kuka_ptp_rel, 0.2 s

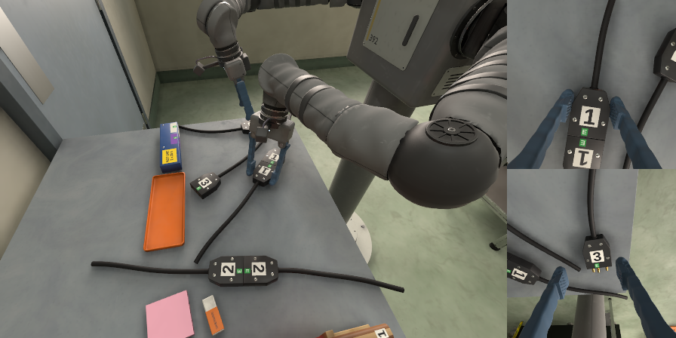R joints 82 31 -84 100 -119 115 30, 456 -91 93, -26 7 -96, -1 -100 -7, 73. L joints 82 32 -97 116 -150 113 93, 472 134 29, 19 19 -96, 71 -70 0, 53. Camera 612 532 507, -19 -65 -74, -96 27 1

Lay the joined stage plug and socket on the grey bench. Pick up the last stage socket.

R: PTP_REL {A1 0.42, A2 -0.54, A3 -0.97, A4 -0.53, A5 -0.42, A6 0.69, A7 -0.58}
L: PTP_REL {A1 -0.17, A2 0.01, A3 -0.17, A4 -0.06, A5 -0.11, A6 -0.26, A7 0.15}
L: GRIP(43.7)
